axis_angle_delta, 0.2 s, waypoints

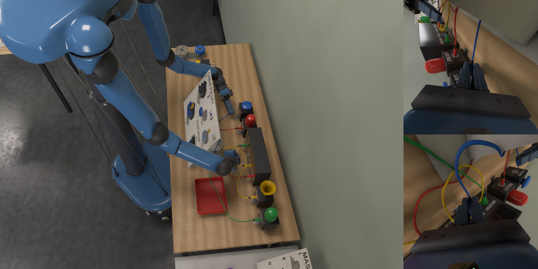R 548 -86 64, 15 68 -71, -25 72 64, 10. L 475 195 49, 55 -68 -48, -17 47 -87, 10. Base. Camera 561 -805 1379, -13 52 -85, 97 24 0

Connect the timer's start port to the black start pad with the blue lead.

right position: 0.1 0.2 -0.5; rotation: -0.94 -0.23 0.27 1.9; gripper: 0.0
left position: 0.1 0.1 0.0; rotation: -0.02 0.55 -0.84 4.3; gripper: 0.0
base: 0.0 0.0 0.0
